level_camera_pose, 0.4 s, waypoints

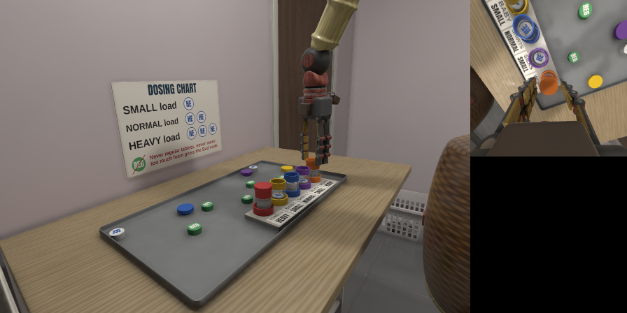R 231 217 767, 0 100 0, -48 0 88, 56. Camera 316, -1 26 97, 100 5 0
R558554442500600500452500588056

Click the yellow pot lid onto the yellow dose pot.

R555548449500600500451500587056
